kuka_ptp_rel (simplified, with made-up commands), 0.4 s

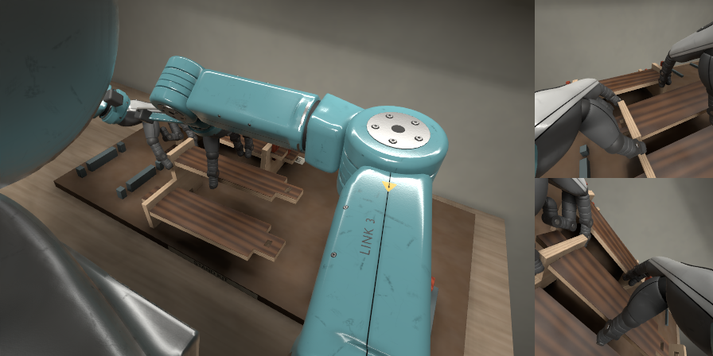R joints 104 -2 -93 91 59 -94 86, 489 67 139, 0 -15 -99, 100 6 0, 96, tips 15 -11 124, 22 102 125, 4 101 125. L joints 112 69 -117 123 64 -29 82, 487 184 122, 0 -61 -80, -100 0 0, 46, tips 16 -4 125, 16 -84 125, 7 -45 62. Torso joints 297. Camera 67 -211 547, 69 32 -65, 48 -87 8

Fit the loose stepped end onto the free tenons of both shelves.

R: PTP_REL {A1 0.80, A2 9.97, A3 4.69, A4 9.15, A5 1.02, A6 0.88, A7 0.90}
R: GRIP(95.9)
R: SET_thumb({thumb_x 0.3, thumb_y 1.5, thumb_z 0.9})
L: PTP_REL {A1 -0.01, A2 -0.07, A3 0.04, A4 0.03, A5 -0.10, A6 -0.07, A7 0.14}
L: GRIP(30.9)
